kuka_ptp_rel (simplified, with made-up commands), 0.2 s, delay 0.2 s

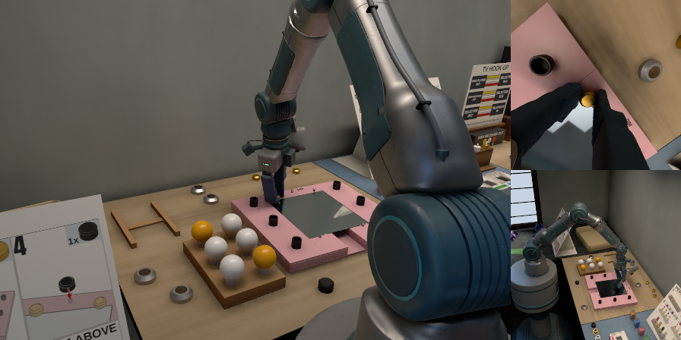R joints 9 44 96 -14 33 142, 639 -133 40, 12 -15 -98, 62 -76 19, 22. Torso joints 114. Base. Camera -206 335 514, 83 -40 -39, -42 -91 4

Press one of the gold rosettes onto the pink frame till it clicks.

PTP_REL {A1 0.04, A2 0.05, A3 -0.13, A4 0.04, A5 0.16, A6 -0.07}
GRIP(34.4)
